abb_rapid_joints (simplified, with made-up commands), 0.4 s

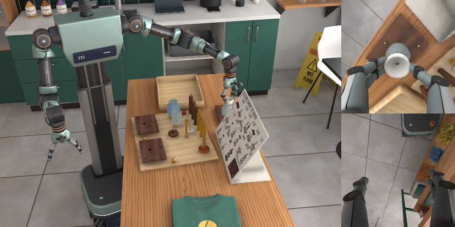R joints 10 8 104 9 -114 -88, 457 -274 116, 0 0 -100, 0 100 0, 126, tips 0 -75 146, 12 74 147, -12 74 147. L joints 1 65 65 67 -81 87, 379 675 128, 0 0 -100, 34 -94 0, 44, tips 0 30 145, 12 -31 146, -12 -31 146. Torso joints 809. Base. Camera 1926 -301 1230, -78 31 -55, 39 92 -4
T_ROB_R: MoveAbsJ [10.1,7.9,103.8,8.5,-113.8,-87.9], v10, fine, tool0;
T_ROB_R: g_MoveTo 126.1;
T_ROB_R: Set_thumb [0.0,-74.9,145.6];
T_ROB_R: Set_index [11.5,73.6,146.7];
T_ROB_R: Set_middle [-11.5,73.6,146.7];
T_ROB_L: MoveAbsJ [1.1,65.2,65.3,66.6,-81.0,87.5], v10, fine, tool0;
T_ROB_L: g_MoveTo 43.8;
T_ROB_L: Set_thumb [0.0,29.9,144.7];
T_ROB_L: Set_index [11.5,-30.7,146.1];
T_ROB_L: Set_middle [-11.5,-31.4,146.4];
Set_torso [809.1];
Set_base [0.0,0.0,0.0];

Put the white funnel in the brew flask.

T_ROB_L: MoveAbsJ [1.7,63.8,64.3,65.2,-80.5,86.8], v30, fine, tool0;
T_ROB_L: g_MoveTo 28.9;
T_ROB_L: Set_thumb [0.0,14.0,140.6];
T_ROB_L: Set_index [11.5,-18.1,143.3];
T_ROB_L: Set_middle [-11.5,-19.0,143.2];
Set_base [0.0,-0.1,0.0];
